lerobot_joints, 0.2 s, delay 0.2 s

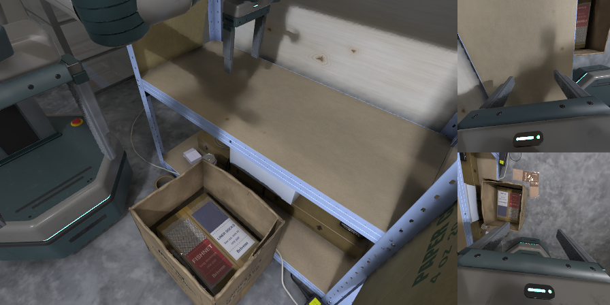R joints 103 9 -88 75 101 -97 66, 657 16 719, 0 0 -100, 0 -100 0, 128. L joints 89 -7 84 100 87 96 86, 500 559 609, -6 0 -100, 0 -100 0, 108. Torso joints 326. Camera 946 17 979, -46 50 -73, 74 68 0
{"right_j1.pos": 102.5, "right_j2.pos": 9.3, "right_j3.pos": -88.3, "right_j4.pos": 74.5, "right_j5.pos": 100.7, "right_j6.pos": -96.7, "right_j7.pos": 66.1, "right_grip.pos": 100, "left_j1.pos": 88.6, "left_j2.pos": -6.6, "left_j3.pos": 83.8, "left_j4.pos": 100.2, "left_j5.pos": 87.1, "left_j6.pos": 96.1, "left_j7.pos": 86.2, "left_grip.pos": 84, "t1.pos": 325.8}

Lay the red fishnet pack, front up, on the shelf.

{"right_j1.pos": 102.4, "right_j2.pos": 12.4, "right_j3.pos": -88.0, "right_j4.pos": 77.1, "right_j5.pos": 100.6, "right_j6.pos": -97.1, "right_j7.pos": 65.6, "right_grip.pos": 100, "left_j1.pos": 86.4, "left_j2.pos": -9.1, "left_j3.pos": 84.1, "left_j4.pos": 81.0, "left_j5.pos": 86.0, "left_j6.pos": 97.3, "left_j7.pos": 107.6, "left_grip.pos": 84, "t1.pos": 325.8}
